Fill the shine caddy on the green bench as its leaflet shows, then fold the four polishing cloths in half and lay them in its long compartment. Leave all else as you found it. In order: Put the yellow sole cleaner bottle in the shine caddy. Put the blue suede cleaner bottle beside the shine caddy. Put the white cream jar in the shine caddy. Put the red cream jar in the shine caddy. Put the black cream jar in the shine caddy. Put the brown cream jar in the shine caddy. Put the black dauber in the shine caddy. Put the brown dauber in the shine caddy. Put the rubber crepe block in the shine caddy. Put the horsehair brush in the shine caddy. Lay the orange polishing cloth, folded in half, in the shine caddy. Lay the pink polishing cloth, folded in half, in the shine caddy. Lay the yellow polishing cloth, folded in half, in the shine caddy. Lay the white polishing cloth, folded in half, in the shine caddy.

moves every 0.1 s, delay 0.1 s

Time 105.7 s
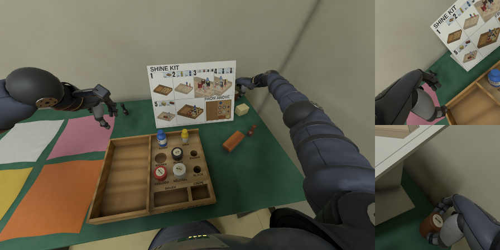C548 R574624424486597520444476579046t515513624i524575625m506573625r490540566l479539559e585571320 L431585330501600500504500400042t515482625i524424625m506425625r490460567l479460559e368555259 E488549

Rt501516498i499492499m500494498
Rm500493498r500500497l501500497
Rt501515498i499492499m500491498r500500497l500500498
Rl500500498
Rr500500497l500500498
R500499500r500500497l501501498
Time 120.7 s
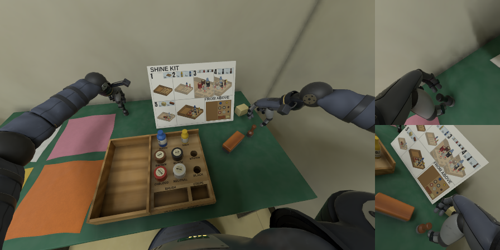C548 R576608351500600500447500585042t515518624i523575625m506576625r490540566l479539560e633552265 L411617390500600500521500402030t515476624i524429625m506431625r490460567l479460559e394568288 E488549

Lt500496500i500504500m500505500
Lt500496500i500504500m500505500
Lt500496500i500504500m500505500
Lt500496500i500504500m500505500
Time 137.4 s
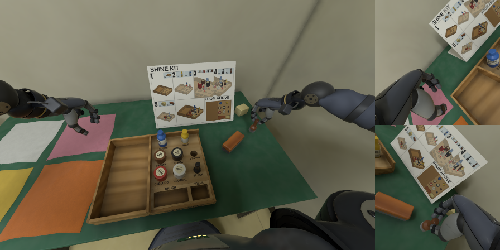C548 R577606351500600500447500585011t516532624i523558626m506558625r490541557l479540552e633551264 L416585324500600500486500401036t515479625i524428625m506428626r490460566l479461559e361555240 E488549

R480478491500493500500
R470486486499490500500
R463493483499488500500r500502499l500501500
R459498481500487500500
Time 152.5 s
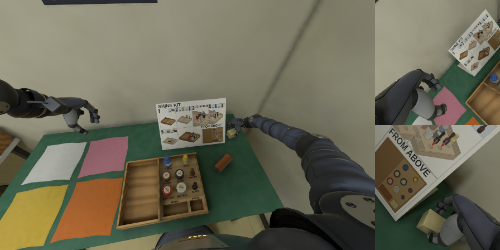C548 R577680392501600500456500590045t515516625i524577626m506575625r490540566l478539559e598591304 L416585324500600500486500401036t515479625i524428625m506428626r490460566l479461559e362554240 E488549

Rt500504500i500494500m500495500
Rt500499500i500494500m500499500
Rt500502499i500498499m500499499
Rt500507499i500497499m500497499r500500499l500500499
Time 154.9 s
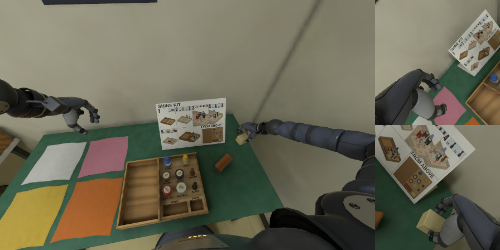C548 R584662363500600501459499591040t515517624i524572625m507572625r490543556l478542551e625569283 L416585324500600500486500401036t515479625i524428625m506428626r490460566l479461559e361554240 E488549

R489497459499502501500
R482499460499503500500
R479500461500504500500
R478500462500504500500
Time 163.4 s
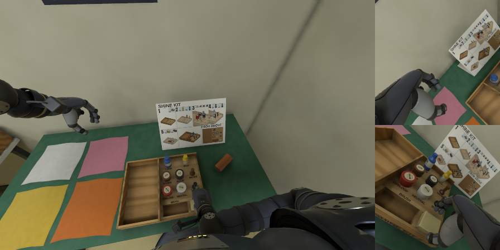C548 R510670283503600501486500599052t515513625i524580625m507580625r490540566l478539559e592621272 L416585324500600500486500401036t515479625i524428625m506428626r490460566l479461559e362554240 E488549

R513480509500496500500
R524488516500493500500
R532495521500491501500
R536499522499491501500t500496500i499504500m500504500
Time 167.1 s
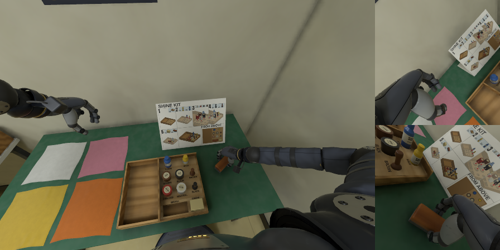C548 R552680337500600500432500573042t515516625i524572626m507572626r490540566l478539559e620581286 L416585324500600500486500401036t515479625i524428625m506428626r490460566l479461559e362554240 E488549

Rt500511498i500497499m499496498r500500498l501501498
Rt501517497i500495499m499493498r500500497
Ri499494499r500500497l501500497
Rt501515498i499492499m500492498r500500497l500500498
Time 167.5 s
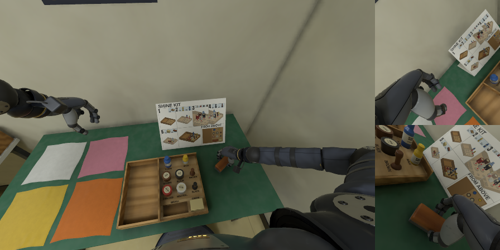C548 R552680337500600500432500573040t515518624i524572625m506572625r490540564l479540557e620581285 L416585324500600500486500401036t515479625i524428625m506428626r490460566l479461559e361554240 E488549

Rr500500497l500500498
Rr500500497l500500498
Rr500500497l501501498
R500499500
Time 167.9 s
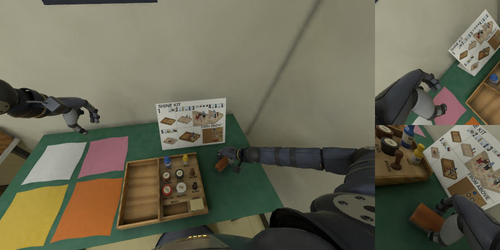C548 R552680337500600500432500573039t515517624i523572626m506572625r490540560l479540554e620581286 L416585324500600500486500401036t515479625i524428625m506428626r490460566l479461559e362554240 E488549

R500496500r500501497l500501498
R500491500
R500486500
R500481500t501516497r499501499l500501498
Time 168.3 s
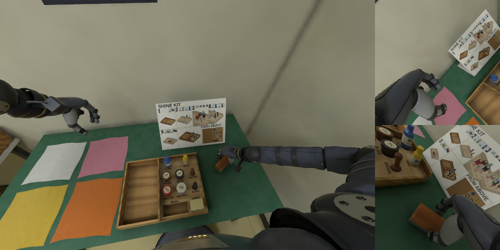C548 R552678337500600500432500573039t515517624i523572626m506572625r490541557l479541552e620579285 L416585324500600500486500401036t515479625i524428625m506428626r490460566l479461559e361554240 E488549

R499476500
R499473498
R498474492500502500500r500502499
R496477485500505500500e508488491
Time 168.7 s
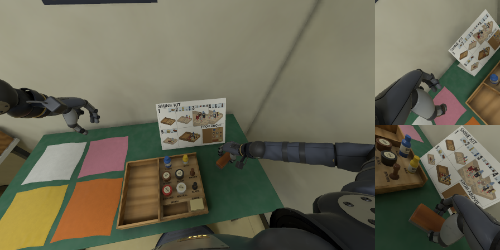C548 R551666336500600500433500574039t515518624i523572626m506572625r490542556l478542551e624572283 L416585324500600500486500401036t515479625i524428625m506428626r490460566l479461559e362554240 E488549

R492485474500507500500
R490493467500509500500
R489497463499510500500
R489497463499511500500
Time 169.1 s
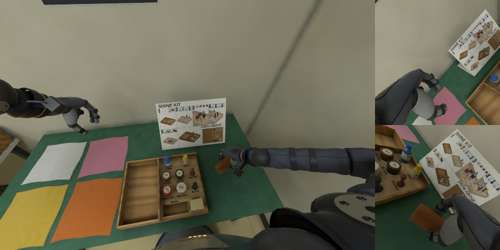C548 R548662325500600500441500581039t515518624i523572626m506572625r490543556l478542551e626571279 L416585324500600500486500401036t515479625i524428625m506428626r490460566l479461559e362554240 E488549

R489498462500511500500
R488498462500510500500
R488498462500510500500
R487498463500511500500
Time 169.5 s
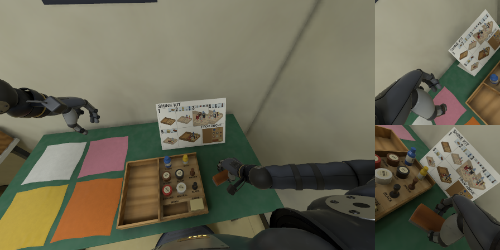C548 R543661307500600500456500590039t515518624i523572626m506572625r490543556l478542551e626577275 L416585324500600500486500401036t515479625i524428625m506428626r490460566l479461559e362554240 E488549

R483498467500510500500
R478498471500508500500e485531505
R473499476499507500500
R467500481500507499500
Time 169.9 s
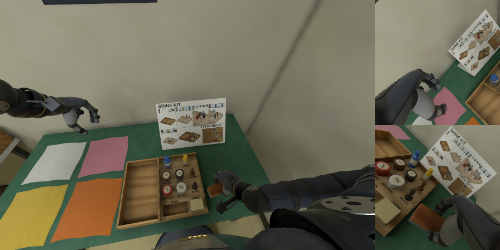C548 R535660295500600500467499595039t515518624i523572626m506572625r490543556l478542551e622586276 L416585324500600500486500401036t515479625i524428625m506428626r490460566l479461559e361554240 E488549

R464500483500506499500
R464500484500505500500
R465500484500506500500e459541501
R464500484500506500500e455539499
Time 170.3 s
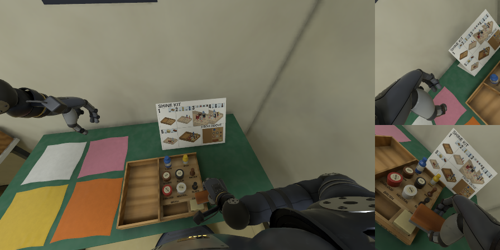C548 R518660287500600500478500597039t515518624i523572626m506572625r490543556l478542551e604609278 L416585324500600500486500401036t515479625i524428625m506428626r490460566l479461559e362554240 E488549

R463500485500505500500e454535497
R463500487500504499500
R462500490
R462500493
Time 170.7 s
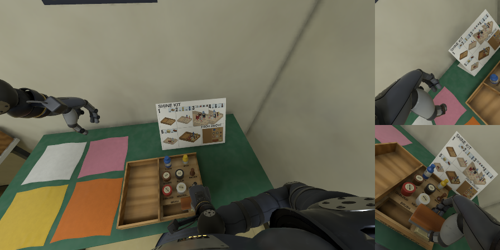C548 R502660282501600500483500599039t515518624i523572626m506572625r490543556l478542551e584623276 L416585324500600500486500401036t515479625i524428625m506428626r490460566l479461559e362554240 E488549

R463501495e459515499
R465503496500500501500e462511500
R473508497
R482514498
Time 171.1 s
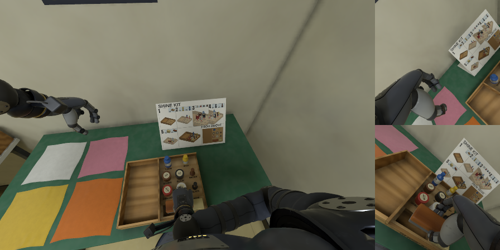C548 R488662280500600501484500599039t515518624i523572626m506572625r490543556l478542551e569628275 L416585324500600500486500401036t515479625i524428625m506428626r490460566l479461559e362554240 E488549

R491517498
R496517499
R498514500
R499511500
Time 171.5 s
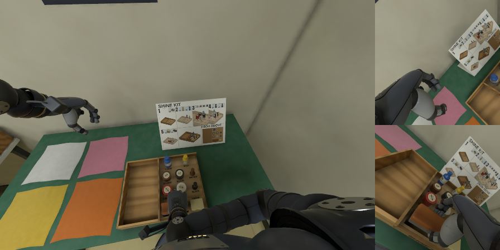C548 R485668280500600500483500599039t515518624i523572626m506572625r490543556l478542551e567629274 L416585324500600500486500401036t515479625i524428625m506428626r490460566l479461559e362554240 E488549

hold
R500502500
hold
hold
hold
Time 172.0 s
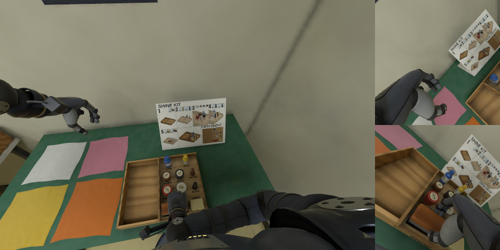C548 R484671280500600500483500599039t515518624i523572626m506572625r490543556l478542551e567630273 L416585324500600500486500401036t515479625i524428625m506428626r490460566l479461559e362554240 E488549

hold
R500501499
R501501499500501501500
R501502499
R501502500
R501504500
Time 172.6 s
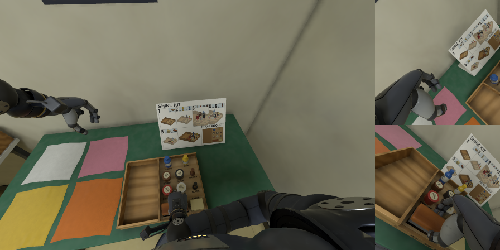C548 R485671279499600500484499599039t515518624i523572626m506572625r490543556l478542551e568630272 L416585324500600500486500401036t515479625i524428625m506428626r490460566l479461559e362554240 E488549

R500505500
R500505500
R500504500
R500504500e500499503
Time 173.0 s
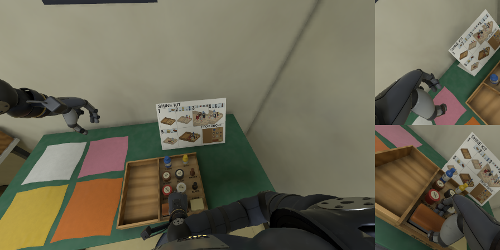C548 R485673279499600500484499599039t515518624i523572626m506572625r490543556l478542551e568630272 L416585324500600500486500401036t515479625i524428625m506428626r490460566l479461559e362554240 E488549

R500503500
R500502500
R500502500
R500502500
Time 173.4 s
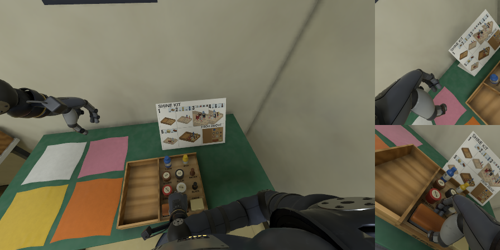C548 R485675279499600500484499599039t515518624i523572626m506572625r490543556l478542551e568629272 L416585324500600500486500401036t515479625i524428625m506428626r490460566l479461559e362554240 E488549

hold
hold
R500500500t500515497
hold
hold
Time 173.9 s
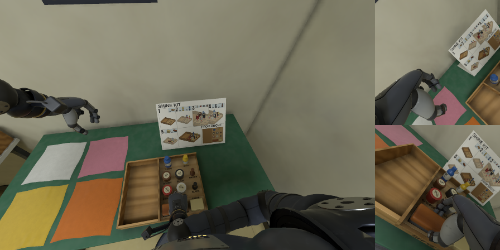C548 R485675279499600500484499599039t515518624i523572626m506572625r490543556l478542551e568630272 L416585324500600500486500401036t515479625i524428625m506428626r490460566l479461559e362554240 E488549

R500501499
R500502500
R500503500499500501500
R501503500
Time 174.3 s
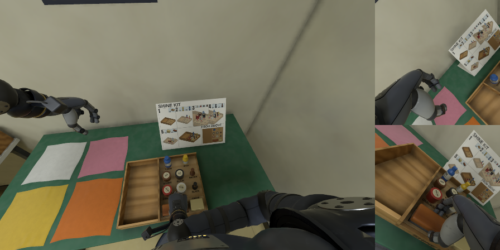C548 R485676279499600500484499599039t515518624i523572626m506572626r490543556l478542551e568630272 L416585324500600500486500401036t515479625i524428625m506428626r490460566l479461559e362554240 E488549

R501504500
R501504500500499500500
R500503500
R500502500
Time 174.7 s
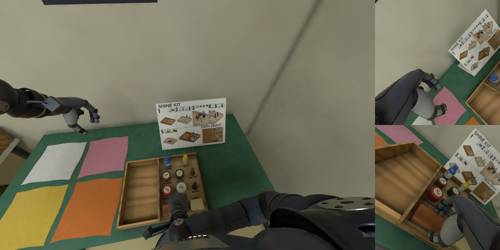C548 R485678279498600499483500599039t515518624i523572626m506572626r490543556l478542551e569629272 L416585324500600500486500401036t515479625i524428625m506428626r490460566l479461559e362554240 E488549

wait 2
Rt501511499i499494499m500494499
Rt500504500i500498500m500498500
Rt500499500i500501500m500501500
Rt500498500i500502500m500502500
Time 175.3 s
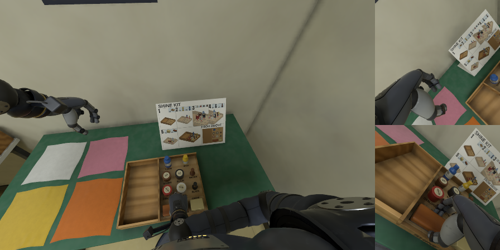C548 R485678279498600500483500599040t515517624i523572626m506572626r490543556l478542551e569629272 L416585324500600500486500401036t515479625i524428625m506428626r490460566l479461559e362554240 E488549

Rt500497500i500503500m500503500
Rt500496500i500504500m500504500
Ri500507500m500507500r500498504l500498504
Rt500499500i500505500r500499503l500499503
Rr500498507l501498505
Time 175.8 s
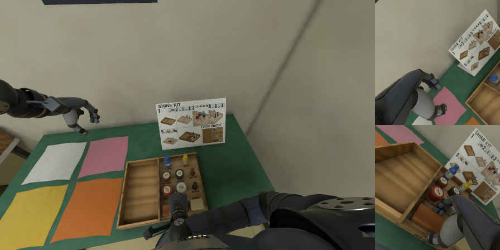C548 R485678279498600499483500599050t515512624i523577626m506578626r490542557l478541551e569629272 L416585324500600500486500401036t515479625i524428625m506428626r490460566l479461559e362554240 E488549

Rt500501500
Rr500500504l500500502
Rr500500502l500500502
Rr500500502
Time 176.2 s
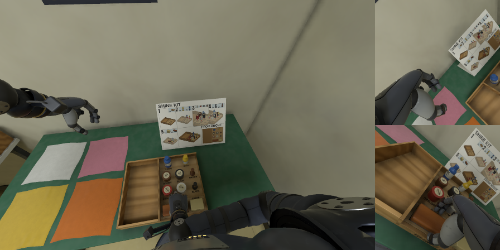C548 R485678279498600499483500599053t515513624i523580626m506581626r490541564l478539557e569629272 L416585324500600500486500401036t515479625i524428625m506428626r490460566l479461559e362554240 E488549

Rl500500502
Rr500500502l500500502
hold
R500495500
R500489500
R500481500l501500500
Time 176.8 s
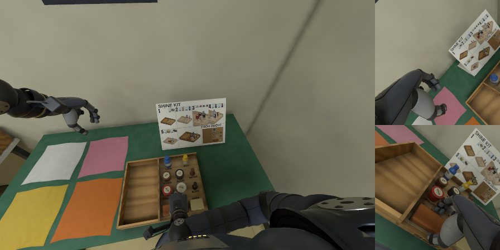C548 R485677279498600499483500599053t515513624i523580626m506581626r490541566l478539559e569629272 L416585324500600500486500401036t515479625i524428625m506428626r490460566l479461559e362554240 E488549

R500476500e497499505
R500470501500499500500e496498508
R500466503500498500500e496497510
R500466511500493500500e500493517
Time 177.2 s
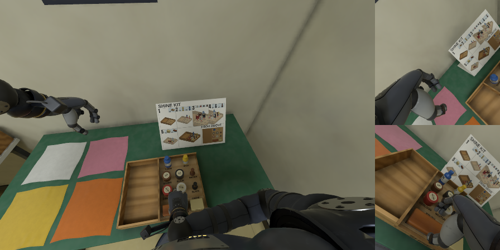C548 R485667279498600500483500599053t515513624i523580626m506581626r490541566l479539559e568629274 L416585324500600500486500401036t515479625i524428625m506428626r490460566l479461559e362554240 E488549

R501469519500487500500e506488525
R502471525500484499500e511484529
R502472527500483499500e512481530
R501473528500482500500e514478530
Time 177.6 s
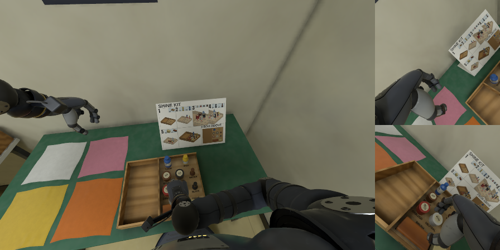C548 R485654287499600499467500595053t515513624i523580626m506581626r490541566l479539559e570624284 L416585324500600500486500401036t515479625i524428625m506428626r490460566l479461559e362554240 E488549

R501474527500482500500e515476529
R501474527501482500500e516473528
R501474527501482500500
R501474527500482500500
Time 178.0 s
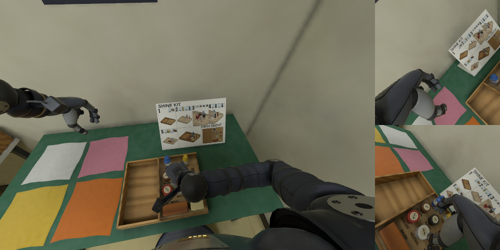C548 R486642298500600500443500582053t515513624i523580626m506581626r490541566l479539559e577614296 L416585324500600500486500401036t515479625i524428625m506428626r490460566l479461559e362554240 E488549

R500474527500482500500
R498475525500483500500
R497476523500483500500
R496476523500482500500
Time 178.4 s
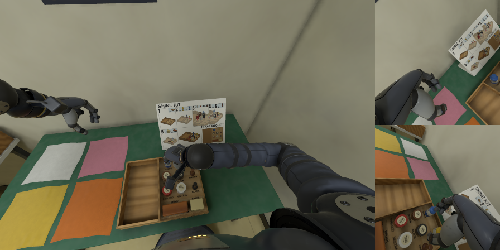C548 R485631310500600500424500565053t515513624i523580626m506581626r490541566l479539559e582602305 L416585324500600500486500401036t515479625i524428625m506428626r490460566l479461559e361554240 E488549

R495477523500482500500
R495477522499482500500
R496478522499483500500
R496479520500484501500
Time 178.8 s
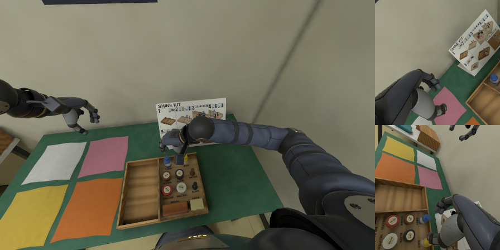C548 R483620321501600500408501539053t515513624i523580626m506581626r490541566l479539559e584589313 L416585324500600500486500401036t515479625i524428625m506428626r490460566l479461559e362554240 E488549

R496482517500486501500
R497485514500488500500
R497488511500490500500
R498491509500493500500
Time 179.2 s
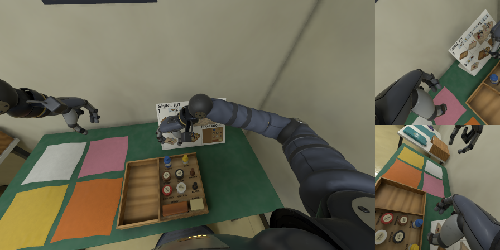C548 R482612328500600500402500520053t515513624i523580626m506581626r490541566l479539559e582584317 L416585324500600500486500401036t515479625i524428625m506428626r490460566l479461559e362554240 E488549

R499494506500496500500
R500496503500498500500
hold
hold
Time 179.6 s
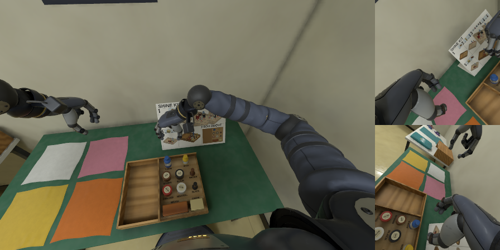C548 R481610330500600500401500514053t515513624i523580626m506581626r490541566l479539559e581583317 L416585324500600500486500401036t515479625i524428625m506428626r490460566l479461559e362554240 E488549

hold
B500500501
B500500506
B500500514
B500500522
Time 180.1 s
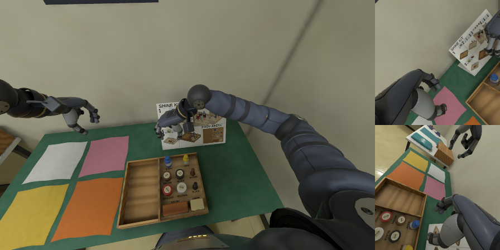C548 R481610330500600500401500514053t515513624i523580626m506581626r490541566l479539559e581583317 L416585324500600500486499401036t515479625i524428625m506428626r490460566l479461559e361554239 E488549

R498500499 L499500499 B500500529
B500500535
L499500499 B500500541
L499500499 B500500547
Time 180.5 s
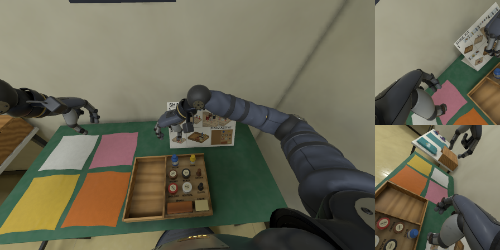C548 R481610330500600500401500514053t515513624i523580626m506581626r490541566l479539559e583583316 L416585324500600500486500401036t515479625i524428625m506428626r490460566l479461559e362554242 E488549

R500500500500499500500 B500500553
B500500559
R499499499 B500500564
L499500499 B500500569
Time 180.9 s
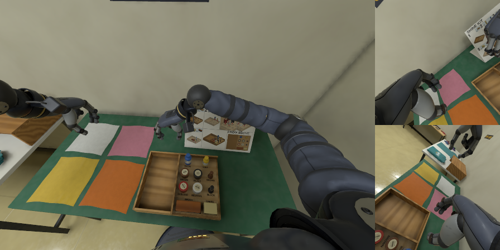C548 R481610330500600500401500513053t515513624i523580626m506581626r490541566l479539559e583583316 L416585323500600500486500401036t515479625i524428625m506428626r490460566l479461559e362554243 E488549

B500500573
B500500576
B500500579
B500500581
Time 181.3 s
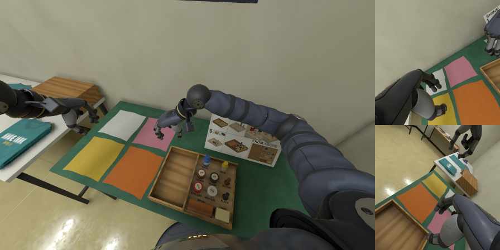C548 R481610330500600500401500513053t515513624i523580626m506581626r490541566l479539559e581583318 L416585323500600500486500401036t515479625i524428625m506428626r490460566l479461559e361554239 E488549

B500500583
L500499499 B500500585
B500500586
B500500586
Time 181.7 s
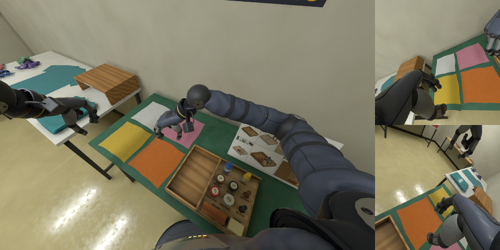C548 R481610330500600499401500513053t515513624i523580626m506581626r490541566l479539559e584583315 L416585323500600500486500401036t515479625i524428625m506428626r490460566l479461559e362554243 E488549

R500500499 B500500585
B500500583
B500500581
B500500579
